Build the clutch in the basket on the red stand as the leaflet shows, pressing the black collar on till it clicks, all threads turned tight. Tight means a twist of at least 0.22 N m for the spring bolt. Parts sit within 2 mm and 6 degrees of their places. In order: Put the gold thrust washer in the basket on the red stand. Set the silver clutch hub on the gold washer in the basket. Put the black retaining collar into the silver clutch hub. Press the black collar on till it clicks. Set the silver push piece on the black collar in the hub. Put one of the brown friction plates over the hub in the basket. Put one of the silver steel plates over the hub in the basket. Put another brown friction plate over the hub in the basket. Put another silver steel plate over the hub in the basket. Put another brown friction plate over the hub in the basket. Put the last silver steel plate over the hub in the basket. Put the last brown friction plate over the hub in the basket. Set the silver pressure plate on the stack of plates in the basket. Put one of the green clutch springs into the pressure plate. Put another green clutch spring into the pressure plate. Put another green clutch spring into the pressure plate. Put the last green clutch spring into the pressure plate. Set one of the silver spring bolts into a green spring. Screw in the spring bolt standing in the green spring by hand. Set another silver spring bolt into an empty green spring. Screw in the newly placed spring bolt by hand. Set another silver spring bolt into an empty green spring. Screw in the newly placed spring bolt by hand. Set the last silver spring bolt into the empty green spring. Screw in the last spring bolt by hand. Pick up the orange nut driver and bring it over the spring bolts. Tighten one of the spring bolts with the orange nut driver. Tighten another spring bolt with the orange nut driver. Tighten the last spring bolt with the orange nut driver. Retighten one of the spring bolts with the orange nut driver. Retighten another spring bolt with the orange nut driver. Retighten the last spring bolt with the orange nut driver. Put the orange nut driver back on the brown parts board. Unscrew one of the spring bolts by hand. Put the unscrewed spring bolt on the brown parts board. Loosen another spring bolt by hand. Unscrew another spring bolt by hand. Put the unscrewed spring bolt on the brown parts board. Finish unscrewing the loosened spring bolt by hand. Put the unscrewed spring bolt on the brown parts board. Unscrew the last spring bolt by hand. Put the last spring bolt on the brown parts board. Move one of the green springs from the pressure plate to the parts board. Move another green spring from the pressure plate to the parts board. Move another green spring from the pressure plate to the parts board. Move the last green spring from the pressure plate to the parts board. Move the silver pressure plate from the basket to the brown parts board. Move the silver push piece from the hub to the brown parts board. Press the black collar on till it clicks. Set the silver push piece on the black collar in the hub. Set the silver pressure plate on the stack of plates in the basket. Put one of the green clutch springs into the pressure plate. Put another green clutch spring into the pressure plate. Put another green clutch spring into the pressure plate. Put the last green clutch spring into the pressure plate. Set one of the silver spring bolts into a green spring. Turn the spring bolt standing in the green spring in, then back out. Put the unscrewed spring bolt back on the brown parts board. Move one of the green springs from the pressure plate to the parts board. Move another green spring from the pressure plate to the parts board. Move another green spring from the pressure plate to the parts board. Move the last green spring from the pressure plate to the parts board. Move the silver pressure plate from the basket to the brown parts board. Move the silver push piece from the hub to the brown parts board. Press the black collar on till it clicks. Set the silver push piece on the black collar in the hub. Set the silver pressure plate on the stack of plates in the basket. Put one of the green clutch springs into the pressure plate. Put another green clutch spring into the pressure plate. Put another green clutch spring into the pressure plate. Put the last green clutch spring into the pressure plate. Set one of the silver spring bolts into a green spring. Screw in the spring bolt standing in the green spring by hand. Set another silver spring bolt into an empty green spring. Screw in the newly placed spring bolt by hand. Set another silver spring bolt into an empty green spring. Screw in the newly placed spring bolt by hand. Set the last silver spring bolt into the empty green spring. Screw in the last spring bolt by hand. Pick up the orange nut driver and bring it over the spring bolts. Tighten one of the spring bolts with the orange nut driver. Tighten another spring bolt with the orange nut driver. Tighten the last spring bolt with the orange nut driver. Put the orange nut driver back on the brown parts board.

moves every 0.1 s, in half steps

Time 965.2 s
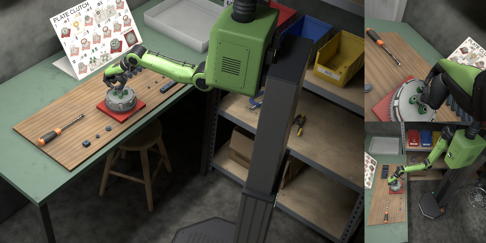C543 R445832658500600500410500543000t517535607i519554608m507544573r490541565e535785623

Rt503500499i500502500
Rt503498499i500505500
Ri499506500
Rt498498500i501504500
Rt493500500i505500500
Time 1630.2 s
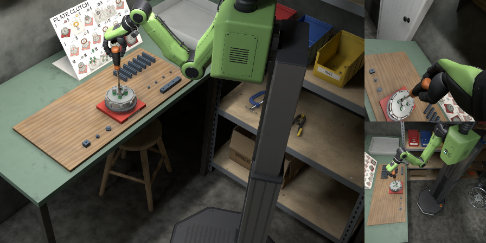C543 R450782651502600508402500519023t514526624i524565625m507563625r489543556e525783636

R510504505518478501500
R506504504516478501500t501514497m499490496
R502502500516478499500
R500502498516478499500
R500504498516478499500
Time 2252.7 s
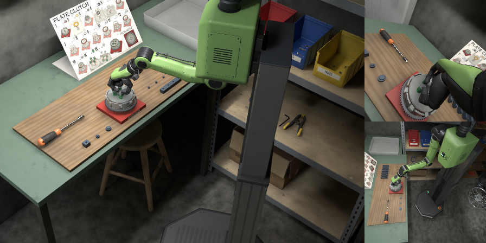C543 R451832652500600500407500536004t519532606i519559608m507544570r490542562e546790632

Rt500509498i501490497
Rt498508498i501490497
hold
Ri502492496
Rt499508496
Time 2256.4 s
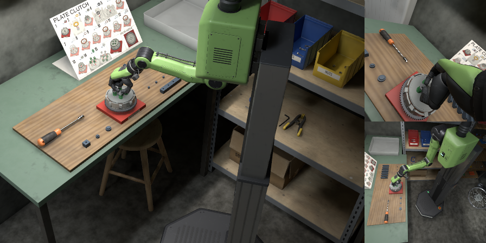C543 R451832652500600500407500536000t517534607i519555608m506543570r490540562e546790632

Rm500500497
Rm500500497r500501497
hold
Rm500500497r500501497
hold
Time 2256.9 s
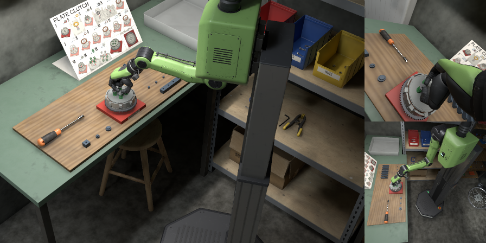C543 R451832652500600500407500536000t517534607i519555608m506543566r490541558e546790632

Rm500500497r500501498
hold
hold
Rm500501499r500501499
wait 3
R500498500
R500496500i501494497m500501500
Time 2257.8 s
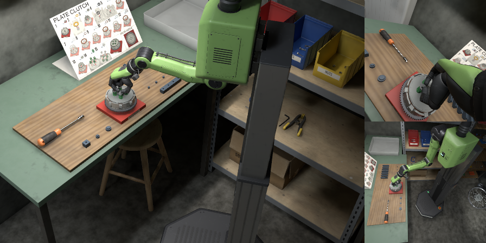C543 R451832652500600500407500536000t517534607i519555608m506544563r490543556e546790632

R500494500500500502500
R500494500
R502494500i501494496
hold
R500498500
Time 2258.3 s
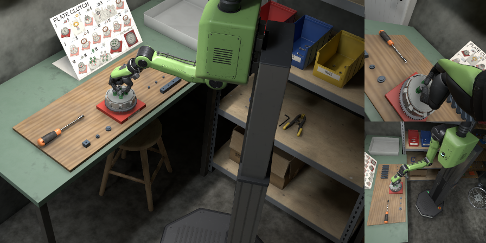C543 R451830652499600500407499536001t517534607i519555608m506545563r490543556e547790632

hold
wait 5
R500488500502498502500
R502478500502498504500
R514478503502502506500
R531488508500506504500
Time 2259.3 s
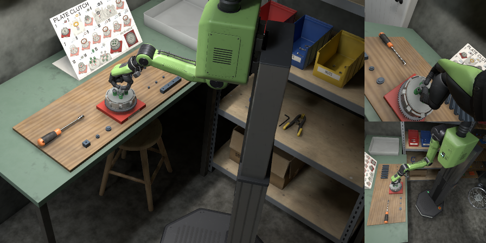C543 R452827652497600502407496536001t517534607i519555608m506545563r490543556e549790632

R555504519500510502500
R574520530500514500500
R581532546500518498500
R577538560500520498500
R574544568500522498500
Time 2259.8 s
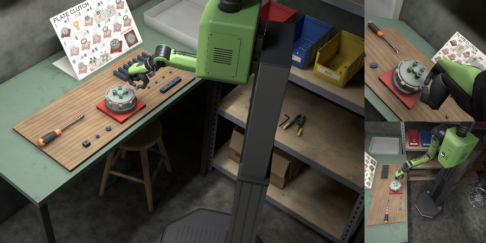C543 R470832662497600502412496548001t517534607i519555608m506545563r490543556e566786641

R572544570500522498500
R572542570500522496500
R572540570500520496500
R570536566498520498500
R563530559498518498500
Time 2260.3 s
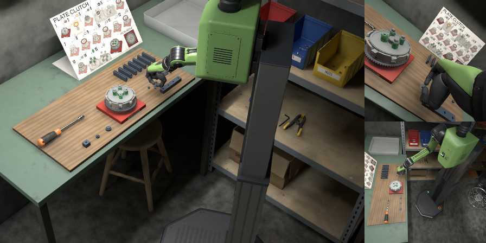C543 R488843679499600501423499563001t517534607i519555608m506545563r490543556e579777656

R547520543498514498500
R530512528500508498500
R513506515500504500500
R504502506
hold
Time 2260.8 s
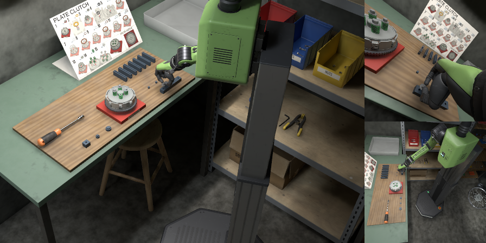C543 R495847686500600500427500569001t517534607i519555608m506545563r490543556e583773660

hold
hold
R500500500502496500500
R498502500504490502500
R498506500504484504500
R498506500506482504500
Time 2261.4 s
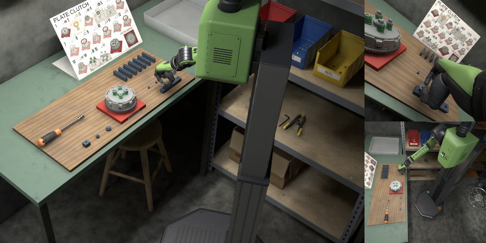C543 R495847686498600502422497563001t517534607i519555608m506545563r490543556e583772660

R498506500506480504500
R498504500508480506500
R500504500508480506500
R500504500508480506500
R500504500508480506500
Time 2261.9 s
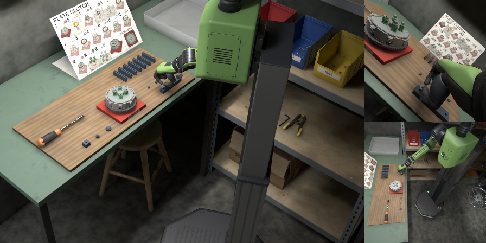C543 R495849686493599509413490547001t517534607i519555608m506545563r490543556e585771661

R500502500508480506500
R500502500508480506500
R500502498508480506500
R502502498508480506500
R502502498510480505500
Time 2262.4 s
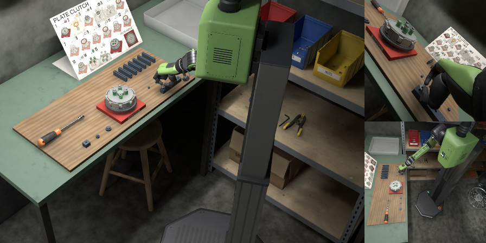C543 R495849686486598515406482530001t517534607i519555608m506545563r490543556e587770661

R502502498510482505500
R502500498508482506500
R502502498506488506500
R502504500504492504500
R502506498
